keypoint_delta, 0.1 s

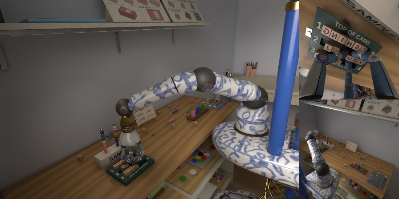R -120 507 688, 1 100 2, 67 -2 74, 20, tips 0 -17 145, 15 7 145, -18 8 146. Base. Camera 546, -3 32 95, 100 9 0

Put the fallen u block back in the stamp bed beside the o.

R500499500497501497503501504t500500500i504502501m500500500 B500500500
